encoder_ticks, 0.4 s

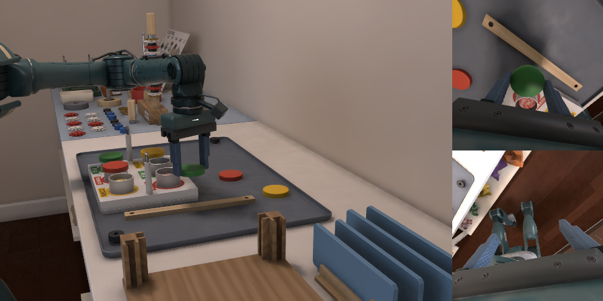R joints 121 50 -74 125 132 -108 85, 269 -175 296, -1 0 -100, 0 -100 0, 110. L joints 83 54 -77 95 86 -97 5, 487 291 90, 1 0 -100, -58 -82 0, 59. Torso joints 255. Base. Camera 860 -734 448, -26 92 -29, 96 27 -2
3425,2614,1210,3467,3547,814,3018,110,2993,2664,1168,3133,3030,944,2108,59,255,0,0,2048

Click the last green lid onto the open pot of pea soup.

3426,2613,1210,3467,3547,814,3019,110,2980,2891,1210,3299,3082,923,2052,51,255,0,0,2048
